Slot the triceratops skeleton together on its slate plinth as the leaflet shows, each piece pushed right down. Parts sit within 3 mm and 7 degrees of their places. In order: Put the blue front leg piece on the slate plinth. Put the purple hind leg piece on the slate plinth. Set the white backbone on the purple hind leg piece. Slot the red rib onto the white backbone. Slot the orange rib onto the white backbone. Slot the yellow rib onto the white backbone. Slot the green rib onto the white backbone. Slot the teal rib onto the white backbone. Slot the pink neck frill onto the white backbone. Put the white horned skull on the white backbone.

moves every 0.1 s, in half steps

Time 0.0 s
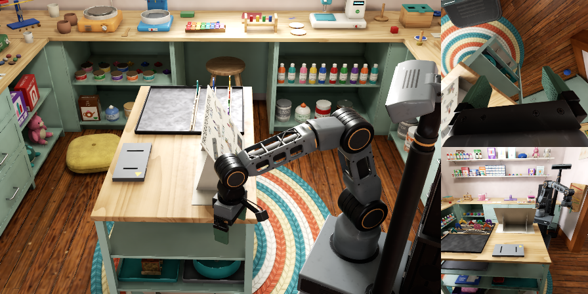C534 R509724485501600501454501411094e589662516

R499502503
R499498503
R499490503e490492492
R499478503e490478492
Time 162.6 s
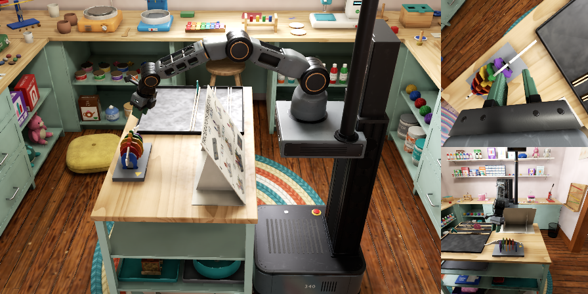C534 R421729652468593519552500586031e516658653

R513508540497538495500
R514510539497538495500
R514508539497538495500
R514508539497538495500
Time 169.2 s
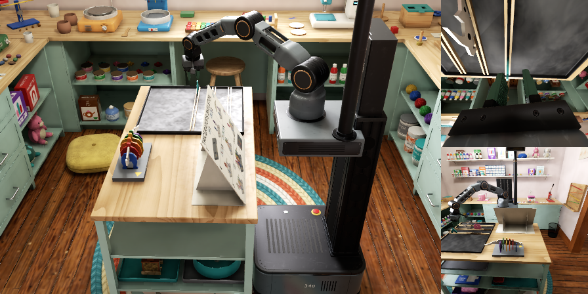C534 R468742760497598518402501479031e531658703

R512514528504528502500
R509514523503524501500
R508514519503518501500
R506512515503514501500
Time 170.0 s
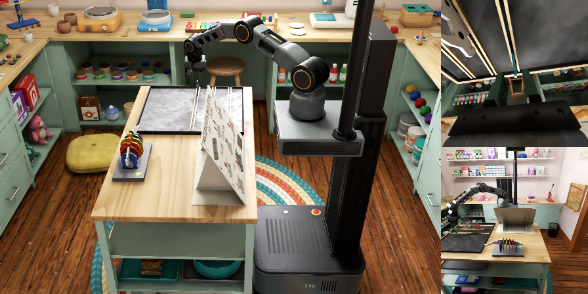C534 R471746766501598521400501502031e530663706

hold
hold
hold
R498506501
R499508503
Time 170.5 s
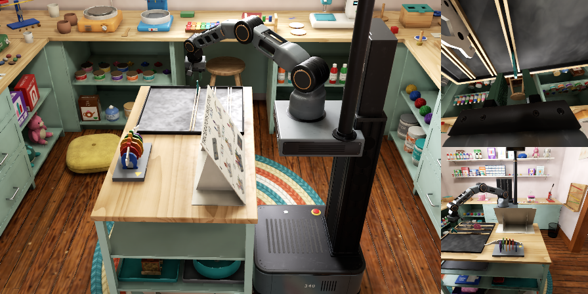C534 R471746766501598521400500502031e530663706

R501512504502500499500
R502514506
R501518504
R501518504
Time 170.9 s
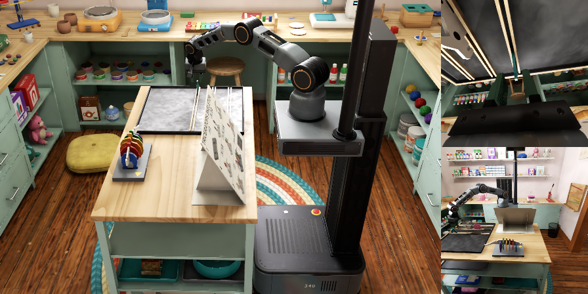C534 R471748767501598522400501502031e530665707

R501514504
R501508504
hold
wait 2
R500506500
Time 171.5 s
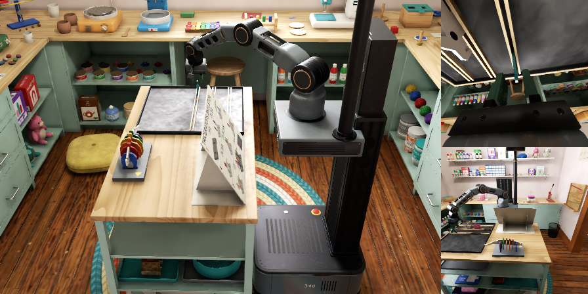C534 R472750768501598522400501502031e530666707

R500510500
R500518500
R498522501
R498528501
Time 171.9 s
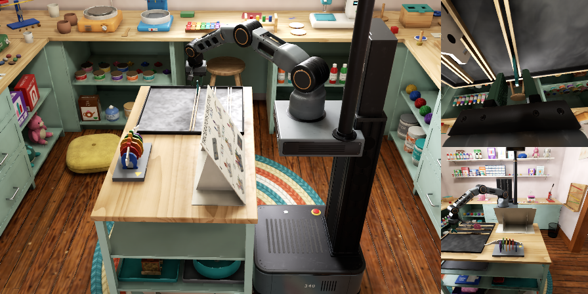C534 R472753768501598522400501502031e530668708

R498532501
R500536500
R501534502
R499528503
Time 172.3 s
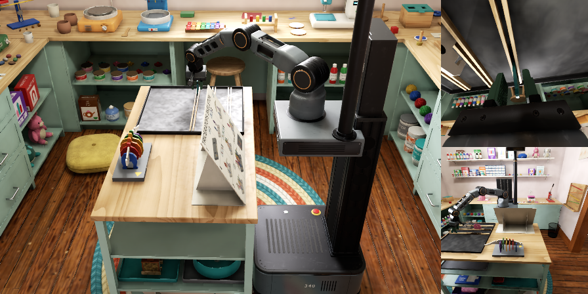C534 R472759768501598522400501502031e529672709

R498524501500500500493
R498516501
R500512500500500500493
hold
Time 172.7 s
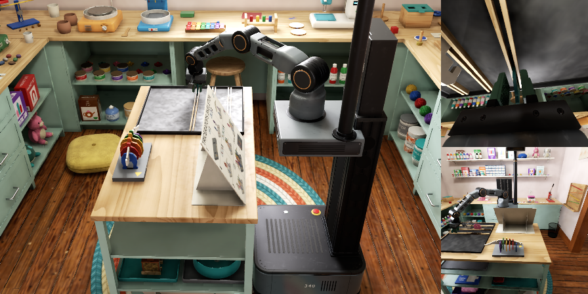C534 R472762768501598522400501502024e528675709

R500504500500500500493
hold
R498502501500500500493
hold
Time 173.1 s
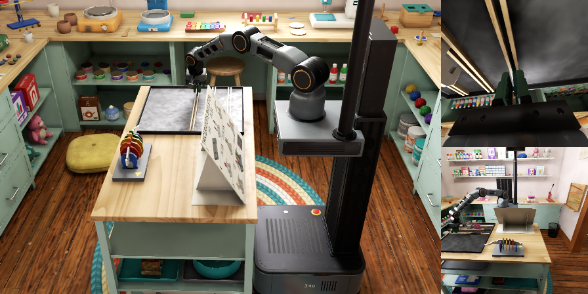C534 R472763768501598522400501502008e528675709

R500504500500500500497
hold
hold
R500500500
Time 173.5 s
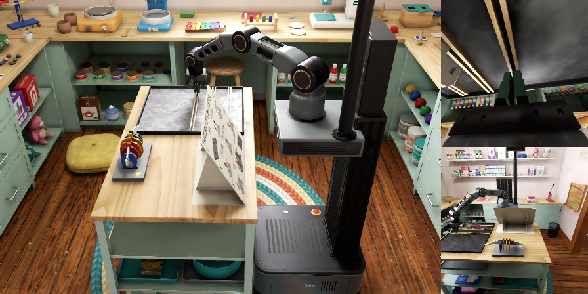C534 R472763768501598522400501502006e528675709

R500494500500500500497
R500484500
R498476501
R495468496500498500500
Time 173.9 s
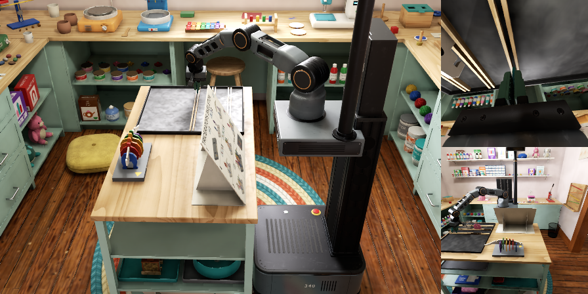C534 R472759768501598522400501502005e529672708

R492462488500496500500
R487460477500492500500
R481458469500488500500
R473456458499482498500
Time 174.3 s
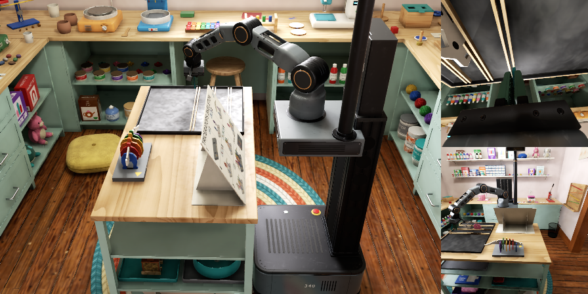C534 R468749762499598522400500495005e529665705

R466456448499478498500
R459462436500474500500
R454468427498470501500
R450476418500468500500
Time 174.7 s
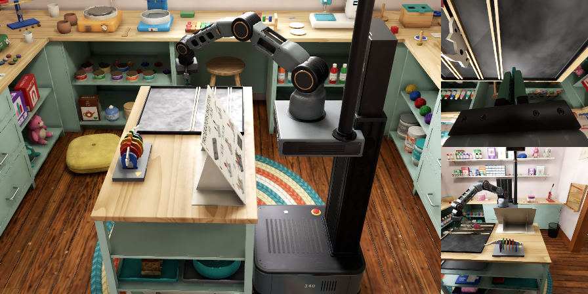C534 R459741748495598521403500475005e527657698

R447480413500464500500
R443482410500464500500
R443484410497464499500
R445484409497462499500
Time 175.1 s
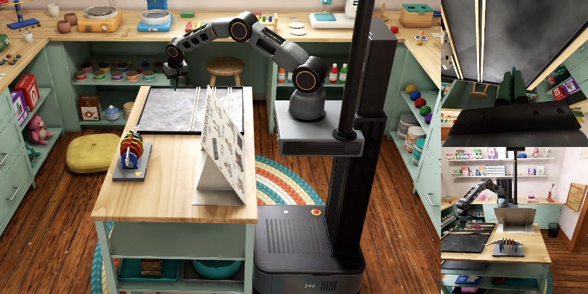C534 R448737728490598519414501450005e524654689

R446484411500464500500
R444482408500464500500
R443484406500462500500
R446488408500462500500
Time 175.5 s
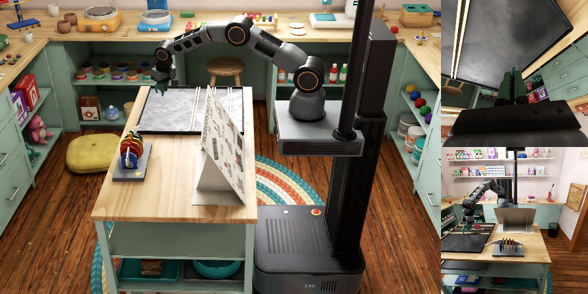C534 R436732708485598516431501428005e520655680

R452490409498462501500
R458496407498464501500
R461502405500464500500
R466506402500462500500
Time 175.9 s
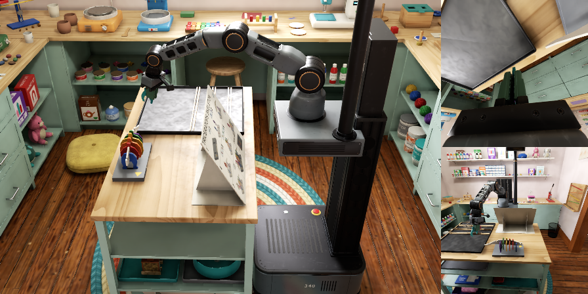C534 R427731688482598511453501412005e517658672

R472512403500462500500
R478518401500464500500
R483522405500466500500
R488526411498468501500
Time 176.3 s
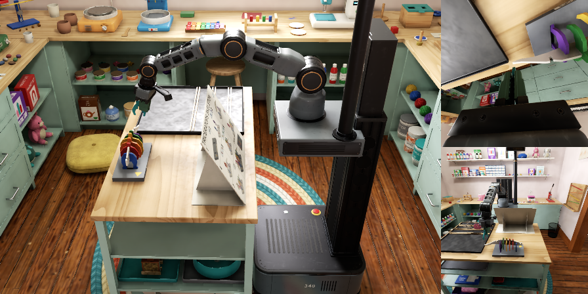C534 R423735667479598506478501402005e514661663

R491526424498472501500
R493528437499476498500
R493526447499480498500
R490524461498484501500
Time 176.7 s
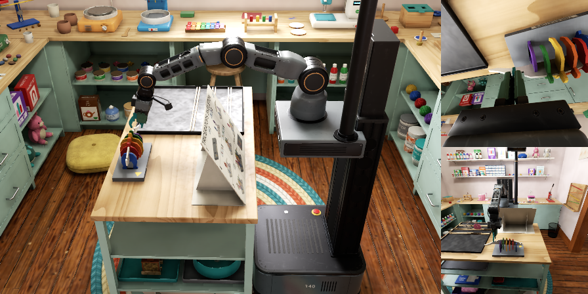C534 R422739652479598502495501400005e512666657

R490522475498488501500
R490520490499492498500
R492516496499496498500
R495510496
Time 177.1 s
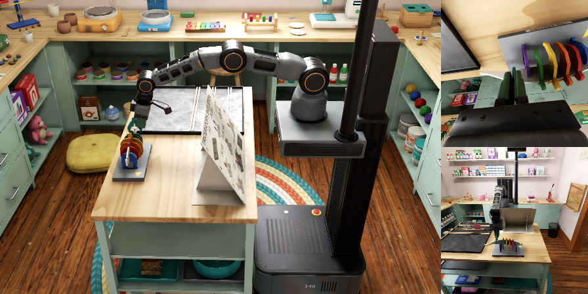C534 R421742649479598500500500400005e511669656

R497508499
hold
R495506503
hold
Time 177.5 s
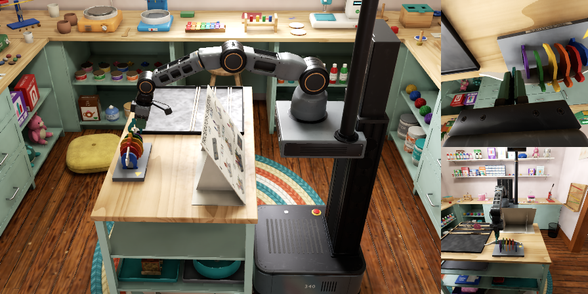C534 R422743649479598500500500400005e511670656

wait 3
R494502502
R492502503
R492504503
hold
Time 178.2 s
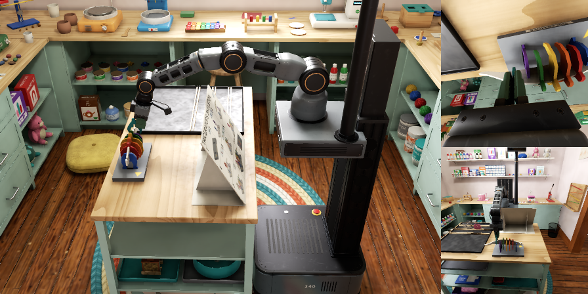C534 R421743649479598500500500400005e511671656

hold
hold
R494504502
R494506502
R493510505
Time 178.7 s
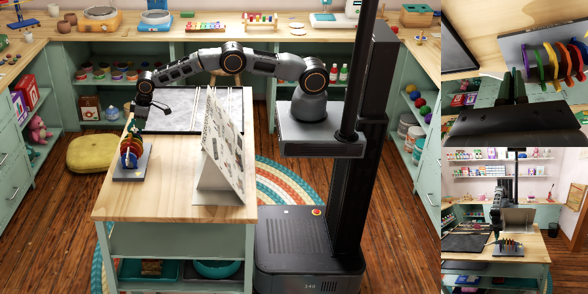C534 R421743649479598500500500400005e511671656

R492512506
R493510505
R493508505
hold
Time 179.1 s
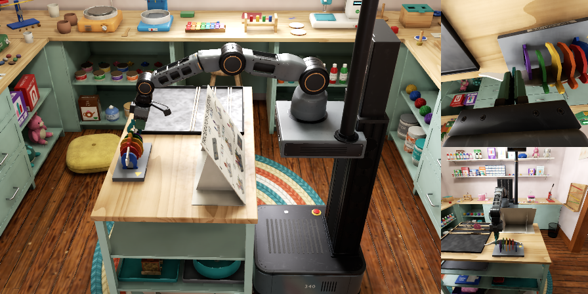C534 R420744650479598500500500400005e511673656

hold
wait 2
R497506502
R497510502
R495514503
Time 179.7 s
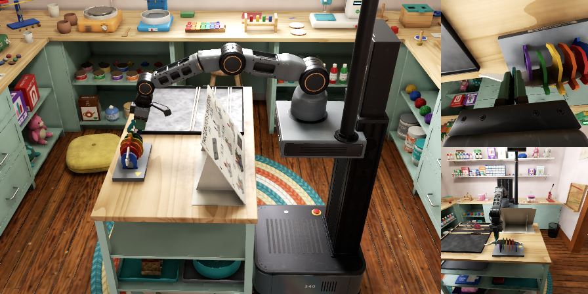C534 R421745650479598500500500400005e510673656

R494518502
R494520502
R496524501
R496528501
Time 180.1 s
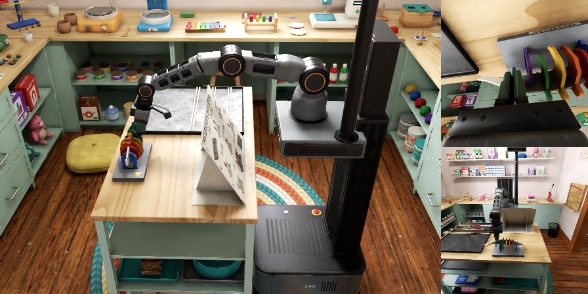C534 R420748650479598500500500400005e510675656

R494526502
R497522502
R497524502
hold
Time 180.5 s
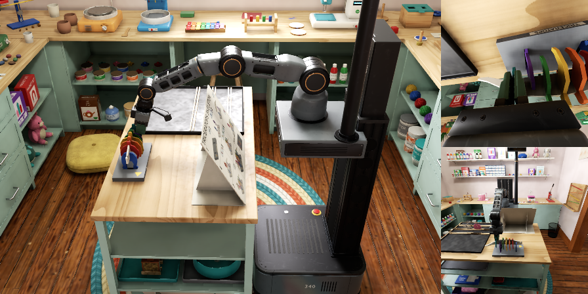C534 R420750650477597500500500400005e510676656

hold
R498512501501498494510
R498504501501498494507
R498504501
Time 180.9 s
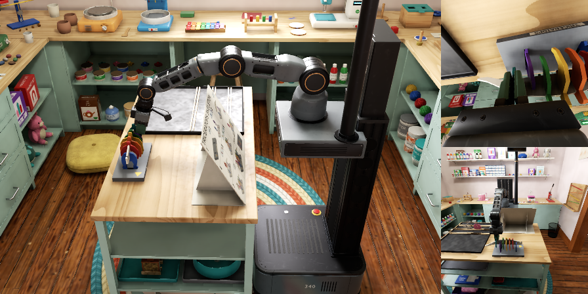C534 R420750650477597500501500400005e510675656

hold
hold
hold
hold
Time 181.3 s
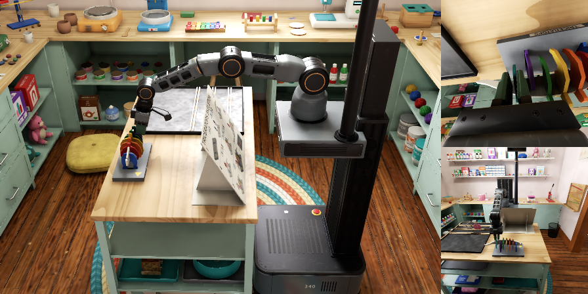C534 R421750650479598500501500400012e510676656

R496502501500500500495
hold
R494502502500500500497
hold
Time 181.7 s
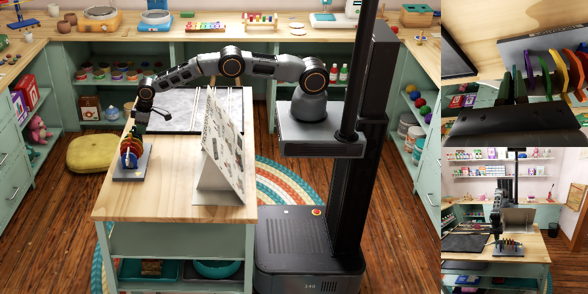C534 R421750650479598500501500400006e510675656

R495504503
hold
hold
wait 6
R496506501
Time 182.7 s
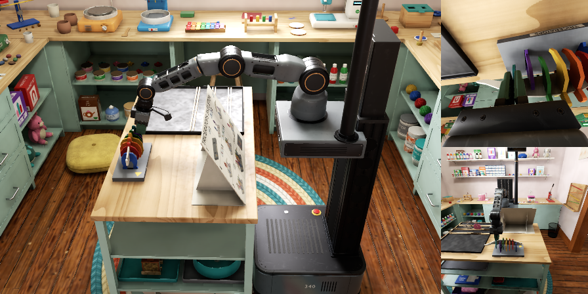C534 R421750650479598500501500400005e510675656

hold
R494506502
R494506502
hold
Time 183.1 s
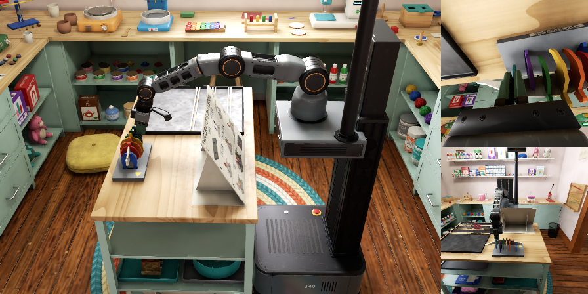C534 R420750650479598500501500400005e510676656

hold
R497504502500500500510
R497504502500500500508
hold
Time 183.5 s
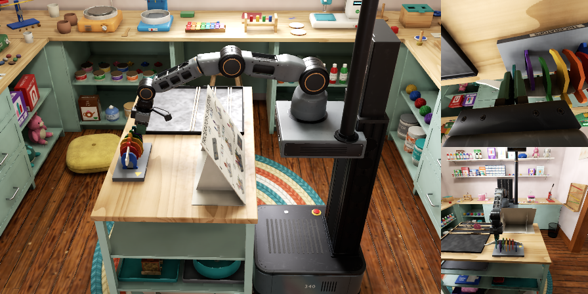C534 R421750650478598500501500400005e510675656

R494504502
hold
hold
hold
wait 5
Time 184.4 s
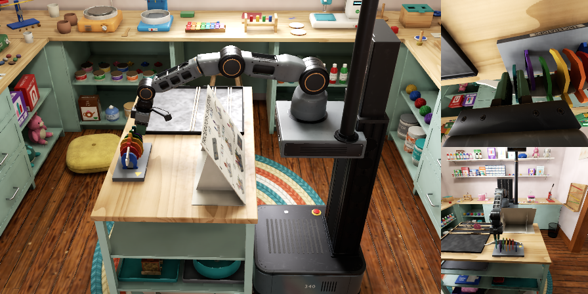C534 R421750650478598500501500400013e510675656

R494500502
R494494502
R496486501
R497480502
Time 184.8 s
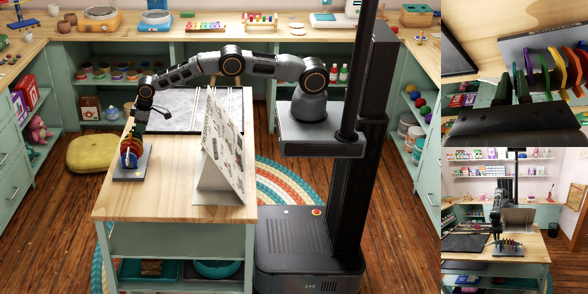C534 R420747650478598500501500400013e510674656

R499476506501498497500
R504474509499496496500
R509470513499494496500
R515472519501490494517
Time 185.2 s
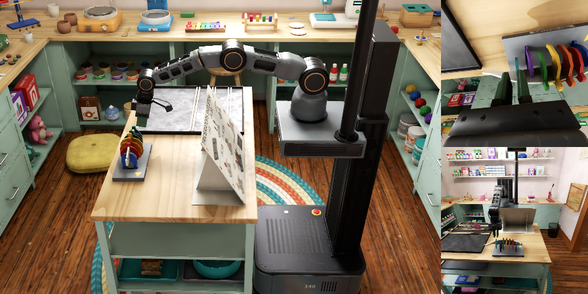C534 R423741652481598499505500400013e511669657

R520474525500484493500
R526478531500480490500
R535484537502476489500
R540492540503474486500
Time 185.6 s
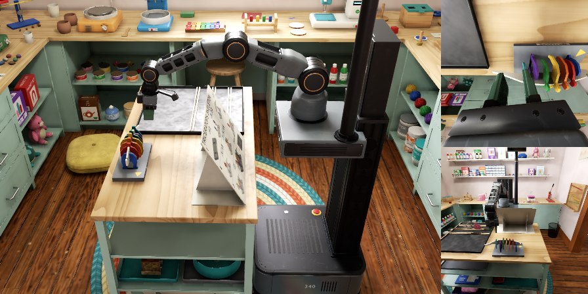C534 R430736659488599498520501402030e514661660

R545498547503470486500
R548504552504468485500
R551506552506468484500
R552508554507466485500
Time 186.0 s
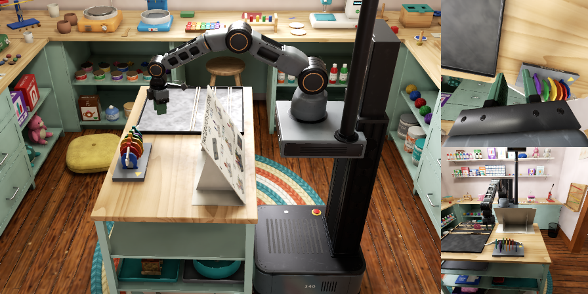C534 R441736669499600500543500410030e517655665

R552508554507466485500
R550506555510468486500
R549506554510468486500
R550506555510466486500
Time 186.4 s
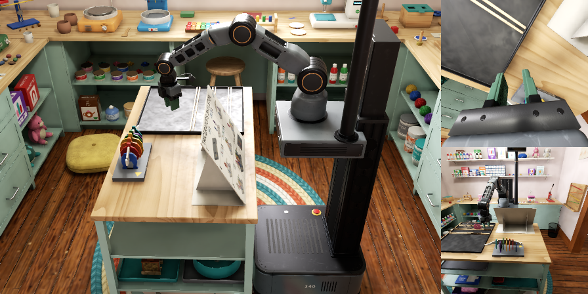C534 R453737680508599507564500423030e521649668

R551506557511466488500
R551506557512466489500
R549506554512468489500
R547506555514468488500
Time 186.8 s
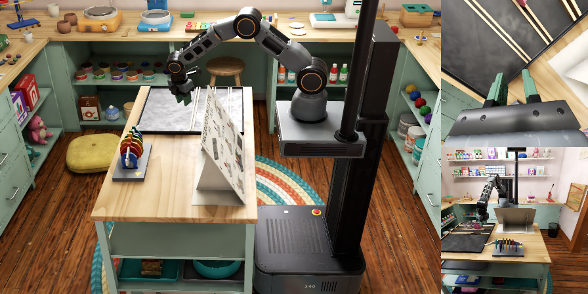C534 R463737690512598516580500440030e525644671

R549506556515466490500
R549506556514466493500
R549504556514468493500
R549504556514468493500
